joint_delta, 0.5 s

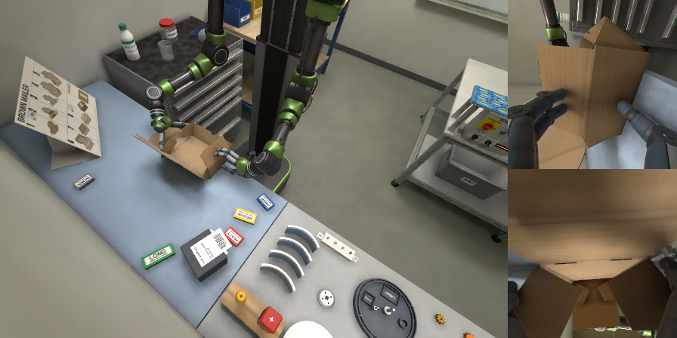R joints 14 0 79 62 -61 156, 490 -130 873, -8 76 -64, -99 -11 0, 126, tips 0 -103 127, 12 92 135, -12 103 128. L joints 13 -1 83 38 -87 -98, 472 104 919, 15 -97 -21, -4 21 -98, 70, tips 0 44 146, 12 -44 146, -12 -42 147. Torso joints 750. Base. Camera 895 521 1711, -49 -29 -82, -59 80 7

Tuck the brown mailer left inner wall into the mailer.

R491491514497506509500t500525516i500474511m500480513 L499500500499501500499t500500500i500502501m500500500 B500500500
